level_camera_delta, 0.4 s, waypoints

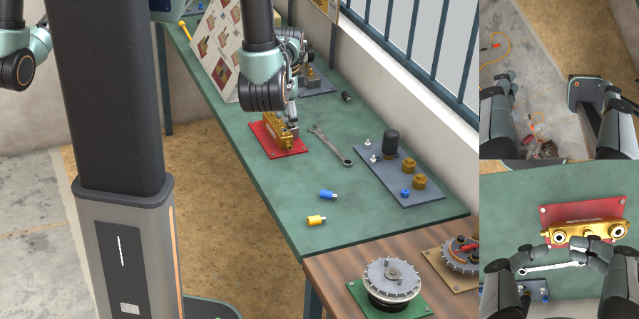R 109 956 1477, 0 100 1, -27 -1 96, 28, tips 0 -23 129, 12 22 130, -12 22 131. L -419 848 1616, -2 97 26, 96 8 -25, 126, tips 0 75 145, 12 -74 147, -12 -74 147. Base. Camera 1043, -1 59 81, 100 1 0

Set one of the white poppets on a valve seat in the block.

R500494500500500500499t500500500i500500500m500501500 L500500500 B500500500
